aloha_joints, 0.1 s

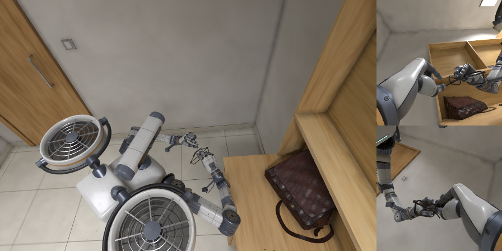R joints 66 79 -103 119 -146 -54 -151, 334 -83 172, 26 91 -32, 8 31 95, 0, tips 15 42 123, 23 49 125, 5 48 125, -10 43 56, -22 42 51. L joints 40 46 -75 99 30 56 36, 376 -20 162, 13 -99 -3, -14 1 -99, 4, tips 15 -33 125, 16 -60 126, 6 -44 71, -9 -41 63, -21 -40 57. Torso joints 480. Camera -115 -557 1226, 41 49 -77, 69 -72 -9
[0.696, 0.799, -1.314, 1.722, 0.519, 0.976, 0.633, 0.05, 0.015, -0.033, 0.125, 0.016, -0.060, 0.126, 0.006, -0.044, 0.071, -0.009, -0.041, 0.063, -0.021, -0.040, 0.057, 1.156, 1.382, -1.803, 2.079, -2.555, -0.946, -2.631, 0.00, 0.015, 0.042, 0.123, 0.023, 0.049, 0.125, 0.005, 0.048, 0.125, -0.010, 0.043, 0.056, -0.022, 0.042, 0.051, 0.480]

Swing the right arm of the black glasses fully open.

[0.814, 0.820, -1.354, 1.710, 0.429, 0.975, 0.735, 0.05, 0.015, -0.033, 0.125, 0.015, -0.061, 0.126, 0.006, -0.044, 0.073, -0.010, -0.041, 0.065, -0.021, -0.040, 0.058, 1.183, 1.404, -1.796, 2.103, -2.585, -0.888, -2.580, 0.00, 0.016, 0.050, 0.120, 0.022, 0.044, 0.123, 0.006, 0.044, 0.123, -0.010, 0.043, 0.056, -0.021, 0.042, 0.052, 0.480]
